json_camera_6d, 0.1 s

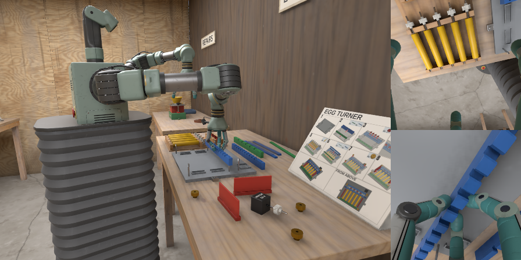R 104 84 1134, 1 98 21, 97 -6 24, 21, tips 0 -15 148, 16 11 147, -16 11 147. L -42 -196 1382, 2 98 21, 48 17 -86, 142, tips 0 82 147, 71 -41 147, -71 -41 147. Base. Camera 387, -2 -98 -21
{"right": {"position": [0.104, 0.084, 1.134], "rotation": [-0.246, -0.200, 0.948, 0.969, -0.062, 0.238], "gripper": 0.021, "thumb": [0.000, -0.015, 0.148], "index": [0.016, 0.011, 0.147], "middle": [-0.016, 0.011, 0.147]}, "left": {"position": [-0.042, -0.196, 1.382], "rotation": [0.877, -0.118, 0.467, 0.481, 0.171, -0.860], "gripper": 0.142, "thumb": [0.000, 0.082, 0.147], "index": [0.071, -0.041, 0.147], "middle": [-0.071, -0.041, 0.147]}, "base": [0.000, 0.000, 0.000]}

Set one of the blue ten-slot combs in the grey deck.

{"right": {"position": [0.104, 0.086, 1.134], "rotation": [-0.246, -0.201, 0.948, 0.969, -0.062, 0.238], "gripper": 0.006, "thumb": [0.000, 0.003, 0.139], "index": [0.008, -0.001, 0.141], "middle": [-0.009, -0.001, 0.141]}, "left": {"position": [-0.043, -0.196, 1.382], "rotation": [0.877, -0.119, 0.466, 0.481, 0.171, -0.860], "gripper": 0.142, "thumb": [0.000, 0.082, 0.147], "index": [0.071, -0.041, 0.147], "middle": [-0.071, -0.041, 0.147]}, "base": [0.000, 0.000, 0.000]}
